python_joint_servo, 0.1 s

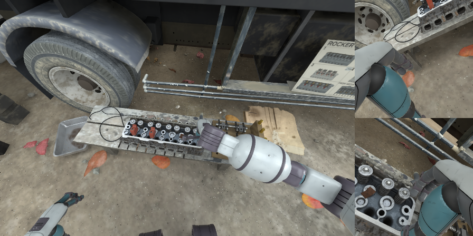R joints 54 44 -52 124 4 -85 75, 589 -166 512, 1 0 -100, 96 -27 1, 64, tips 22 16 153, 33 100 155, 9 101 155. L joints -28 31 25 135 30 -37 10, 282 423 493, 0 0 -100, -100 0 0, 119, tips 21 13 152, 30 -130 154, 6 -130 154. Torso joints 253. Base. Head -6 55. Camera 257 -7 1189, 57 -6 -82, -10 -100 0
right.servo_j([0.941, 0.775, -0.911, 2.173, 0.062, -1.491, 1.309])
right.gripper.move(0.064)
right.move_thumb(0.022, 0.016, 0.153)
right.move_index(0.033, 0.100, 0.155)
right.move_middle(0.009, 0.101, 0.155)
left.servo_j([-0.495, 0.536, 0.432, 2.353, 0.530, -0.648, 0.174])
left.gripper.move(0.119)
left.move_thumb(0.021, 0.013, 0.152)
left.move_index(0.030, -0.130, 0.154)
left.move_middle(0.006, -0.130, 0.154)
torso.move(0.253)
base.move(0.000, 0.000, 0.000)
head.move(-0.100, 0.965)

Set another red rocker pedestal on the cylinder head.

right.servo_j([0.884, 0.898, -0.866, 2.212, 0.102, -1.412, 1.329])
left.servo_j([-0.495, 0.536, 0.433, 2.354, 0.529, -0.650, 0.174])
